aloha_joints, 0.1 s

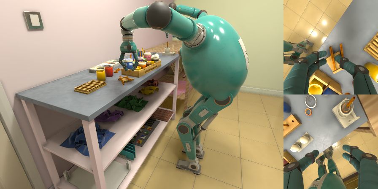R joints 137 107 -87 121 -64 102 -13, 373 -354 1045, 0 -1 -100, -54 -84 1, 61, tips 0 -40 145, 12 38 147, -12 38 147. L joints 144 112 -117 126 -80 90 72, 360 401 929, -6 9 -99, 84 55 0, 21, tips 0 20 145, 12 -18 146, -12 -18 147. Torso joints 398. Base. Camera -127 1150 1167, 44 -80 -41, -88 -47 -3
[2.510, 1.956, -2.041, 2.207, -1.396, 1.571, 1.261, 0.16, 0.000, 0.020, 0.145, 0.012, -0.018, 0.146, -0.012, -0.018, 0.147, 2.393, 1.871, -1.527, 2.106, -1.122, 1.776, -0.231, 0.48, 0.000, -0.040, 0.145, 0.012, 0.038, 0.147, -0.012, 0.038, 0.147, 0.398, 0.000, 0.000, 0.000]

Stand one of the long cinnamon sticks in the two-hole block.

[2.467, 1.944, -2.056, 2.199, -1.411, 1.537, 1.399, 0.17, 0.000, 0.020, 0.145, 0.012, -0.019, 0.146, -0.012, -0.018, 0.147, 2.385, 1.883, -1.527, 2.102, -1.128, 1.781, -0.244, 0.48, 0.000, -0.040, 0.145, 0.012, 0.039, 0.147, -0.012, 0.038, 0.147, 0.398, 0.000, 0.000, 0.000]
